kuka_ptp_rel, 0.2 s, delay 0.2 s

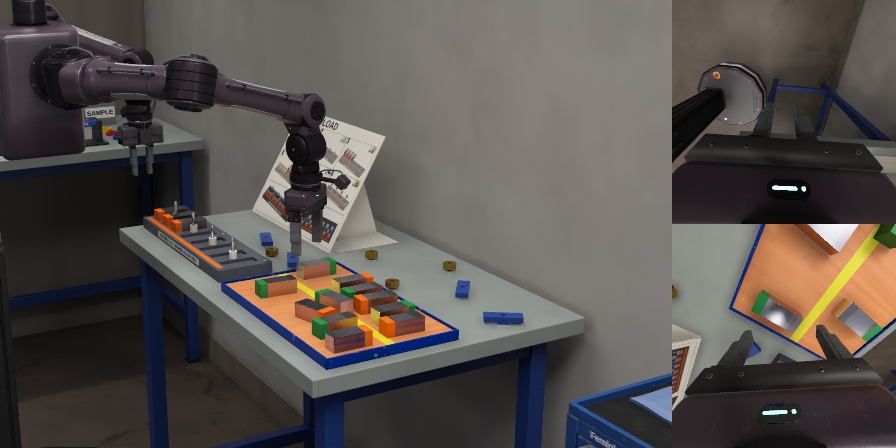R joints 99 62 -116 82 -72 7 -18, 499 -426 72, 0 1 -100, -80 -61 0, 91. L joints 116 68 -132 118 -70 1 46, 395 319 89, 0 0 -100, 100 0 0, 29. Torso joints 790. Base. Camera -495 -2339 744, 47 84 -28, 87 -49 0

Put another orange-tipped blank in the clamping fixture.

R: PTP_REL {A1 -3.07, A2 -3.91, A3 0.26, A4 -14.62, A5 0.15, A6 4.14, A7 1.98}
L: PTP_REL {A1 0.02, A2 0.05, A3 -0.01, A4 0.02, A5 -0.01, A6 -0.01, A7 -0.03}
